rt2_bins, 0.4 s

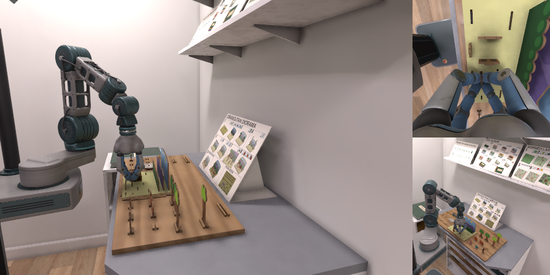R 348 -76 69, 2 0 -100, 58 -81 1, 5, tips 0 -11 156, 13 0 156, 0 13 156, -11 0 157. Base. Camera 200 -1030 410, 42 88 -20, 90 -43 1

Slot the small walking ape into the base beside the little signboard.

0 128 128 120 128 128 128 255 128 128 128 128 128 128 128 128 128 128 128 128 128 128 128
